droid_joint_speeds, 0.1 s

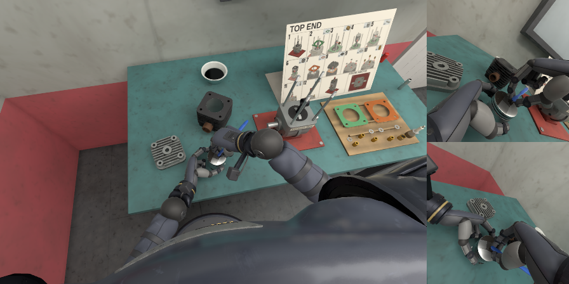R joints -11 27 -24 129 19 -65 2, 363 -116 78, 5 3 -100, 82 57 6, 6, tips 14 37 124, 23 57 125, 6 58 125, -10 43 56, -22 42 51. L joints -14 9 -40 93 9 -1 66, 363 -99 31, 17 -93 -33, -98 -18 0, 56, tips 14 -10 124, 24 -81 126, 6 -81 125, -10 -43 56, -22 -42 51. Torso joints 724. Base. Head -16 63. Camera 111 -18 687, 43 -12 -89, -27 -96 0

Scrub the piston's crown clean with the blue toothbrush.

[0.16, 0.32, 0.29, -0.20, 0.57, 0.17, -0.13, 1.00, 0.000, 0.000, 0.000, 0.000, 0.000, 0.000, 0.000, 0.000, 0.000, 0.000, 0.000, 0.000, 0.000, 0.000, 0.000, 0.01, -0.04, 0.00, -0.03, -0.02, -0.03, -0.01, 0.57, 0.000, 0.000, 0.000, 0.000, 0.000, 0.000, 0.000, 0.000, 0.000, 0.000, 0.000, 0.000, 0.000, 0.000, 0.000, -0.001, 0.000, 0.000, 0.00, 0.00, 0.00]
